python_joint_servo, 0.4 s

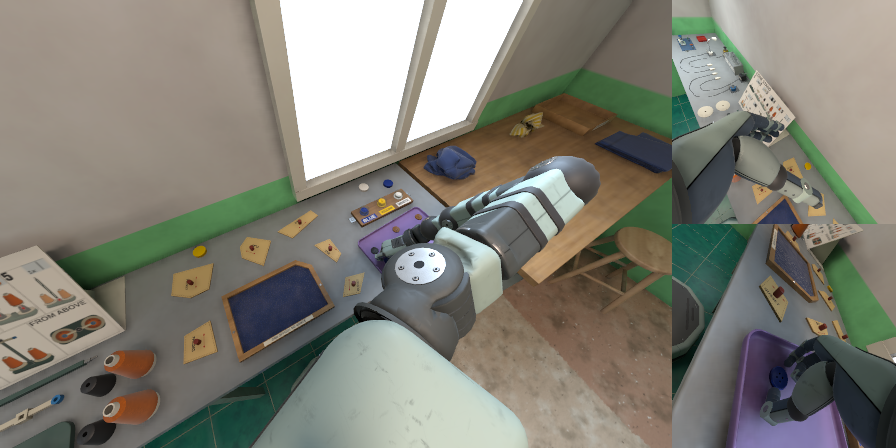R joints 58 111 58 110 3 -21 -136, 186 -443 5, -1 1 -100, 77 64 0, 21, tips 13 16 91, 14 62 92, 6 37 62, -8 34 55. L joints 166 29 70 90 79 -29 53, 467 123 626, 48 -68 -56, -56 -73 40, 81, tips 13 10 103, 18 -89 104, 3 -89 105, -11 -90 102. Torso joints 783. Base. Head -50 54. Camera 99 -58 706, 38 -45 -81, -77 -64 0
right.servo_j([1.015, 1.944, 1.006, 1.921, 0.044, -0.372, -2.367])
right.gripper.move(0.021)
right.move_thumb(0.013, 0.016, 0.091)
right.move_index(0.014, 0.062, 0.092)
right.move_middle(0.006, 0.037, 0.062)
right.move_ring(-0.008, 0.034, 0.055)
left.servo_j([2.893, 0.508, 1.218, 1.574, 1.386, -0.501, 0.929])
left.gripper.move(0.081)
left.move_thumb(0.013, 0.010, 0.103)
left.move_index(0.018, -0.089, 0.104)
left.move_middle(0.003, -0.089, 0.105)
left.move_ring(-0.011, -0.090, 0.102)
torso.move(0.783)
base.move(0.000, 0.000, 0.000)
head.move(-0.874, 0.942)

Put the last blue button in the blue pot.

right.servo_j([1.016, 1.939, 0.996, 1.919, 0.035, -0.370, -2.368])
right.gripper.move(0.015)
right.move_thumb(0.014, 0.019, 0.091)
right.move_index(0.015, 0.054, 0.092)
